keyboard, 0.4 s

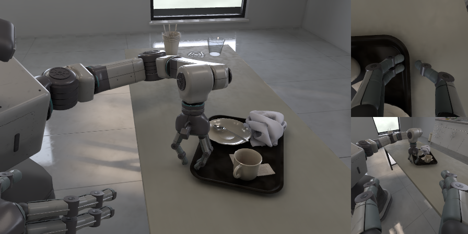R -151 301 300, 34 42 84, 93 -4 -36, 126, tips 0 -75 146, 12 74 147, -12 74 147. L 55 570 690, 1 99 -16, -93 7 36, 22, tips 0 20 145, 12 -19 147, -12 -19 146. Camera 592, 1 53 85, 100 -2 0

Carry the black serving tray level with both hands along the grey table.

L> a2 w2 x1 middle 0 -1 1
